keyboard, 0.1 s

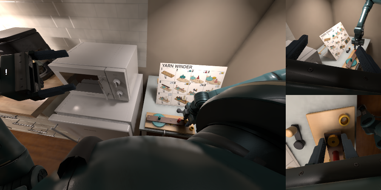R 264 539 260, 1 100 0, -7 0 -100, 36. L -223 159 238, 89 7 44, 39 38 -84, 110. Base. Head -28 49. Camera 1418, 0 75 66, 100 0 0

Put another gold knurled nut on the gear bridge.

R> r5 q2
